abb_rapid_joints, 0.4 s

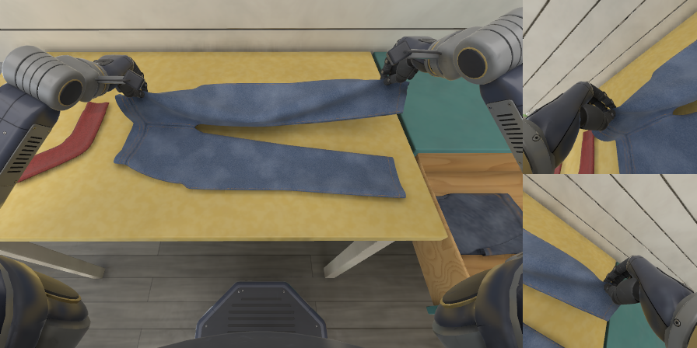R joints 62 73 -63 106 50 -76 33, 559 -284 970, 25 0 -97, 97 0 25, 0, tips 17 49 121, 22 60 126, 4 53 124, -12 49 122, -28 52 109. L joints 66 69 -71 106 45 -67 32, 566 290 929, 29 0 -96, -96 1 -29, 0, tips 17 -49 121, 22 -60 126, 3 -53 124, -12 -50 121, -27 -52 109. Torso joints 466. Base. Head 0 58. Camera 102 0 1313, 53 0 -85, 0 -100 0
T_ROB_R: MoveAbsJ [61.9,72.9,-63.1,105.6,49.9,-76.1,32.6], vmax, fine, tool0;
T_ROB_R: g_MoveTo 0.0;
T_ROB_R: Set_thumb [17.1,49.3,120.6];
T_ROB_R: Set_index [21.7,60.0,126.4];
T_ROB_R: Set_middle [4.2,53.3,124.4];
T_ROB_R: Set_ring [-12.1,49.2,121.8];
T_ROB_R: Set_little [-27.6,51.7,109.1];
T_ROB_L: MoveAbsJ [65.8,68.5,-70.5,106.1,44.7,-67.2,32.4], vmax, fine, tool0;
T_ROB_L: g_MoveTo 0.0;
T_ROB_L: Set_thumb [16.7,-48.8,120.9];
T_ROB_L: Set_index [21.8,-60.1,126.5];
T_ROB_L: Set_middle [3.1,-52.8,124.2];
T_ROB_L: Set_ring [-12.3,-49.8,121.4];
T_ROB_L: Set_little [-27.5,-51.6,109.0];
Set_torso [466.2];
Set_base [0.0,0.0,0.0];
Set_head [0.0,58.0];

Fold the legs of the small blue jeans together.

T_ROB_R: MoveAbsJ [64.4,72.7,-61.4,108.8,49.9,-75.8,32.5], vmax, fine, tool0;
T_ROB_R: Set_thumb [21.1,78.9,101.4];
T_ROB_R: Set_index [19.6,32.5,113.8];
T_ROB_R: Set_middle [4.9,43.2,119.2];
T_ROB_R: Set_little [-27.5,51.9,109.0];
T_ROB_L: MoveAbsJ [67.3,68.8,-68.9,108.7,44.4,-66.9,32.7], vmax, fine, tool0;
T_ROB_L: Set_thumb [21.2,-78.8,101.5];
T_ROB_L: Set_index [19.3,-31.8,113.2];
T_ROB_L: Set_middle [4.2,-43.9,118.9];
T_ROB_L: Set_ring [-12.2,-50.3,121.2];
T_ROB_L: Set_little [-27.4,-51.6,109.0];
Set_head [-0.1,57.9];
